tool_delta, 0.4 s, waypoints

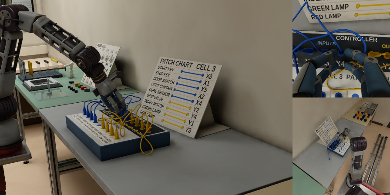R -141 415 1546, 39 89 23, 51 0 -86, 14, tips 18 -15 147, 18 15 147, -18 14 147, -18 -14 146. Base. Camera 510, -1 23 97, 100 6 0

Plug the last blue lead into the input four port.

R501500501500500500486t500507500i500493500m500492500r500508500
